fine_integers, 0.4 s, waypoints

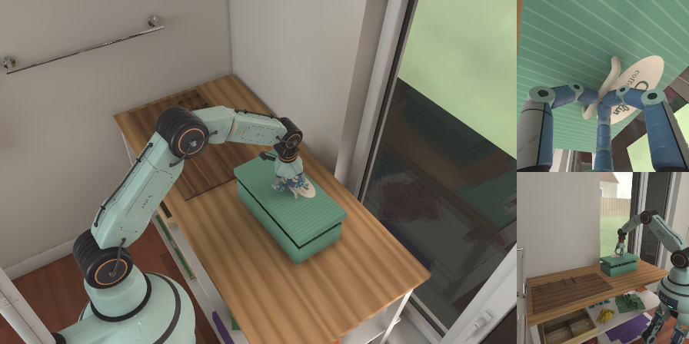R 36 -619 169, 0 -11 -99, 4 -99 11, 3, tips 0 -15 132, 5 5 133, -5 5 132. Base. Camera -729 -33 1274, 58 -35 -73, -52 -85 0
3645,-61868,16922,30281,658,37,333,0,-1476,13202,540,462,13256,-510,498,13228,0,0,0

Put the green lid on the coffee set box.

3650,-61849,16291,30270,662,134,958,0,220,11880,-1533,-866,10906,1496,-855,10957,19,0,-1
